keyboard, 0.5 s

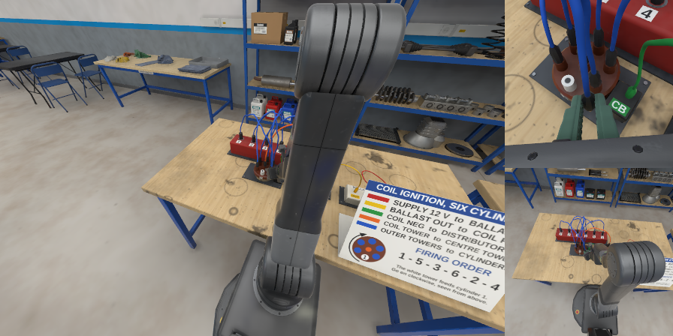R 94 556 545, -22 72 66, 95 1 30, 13. Base. Head 22 44. Camera 658, 0 70 72, 100 0 0

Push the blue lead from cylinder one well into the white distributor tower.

> a37 r14 w27 i5 j1 x13
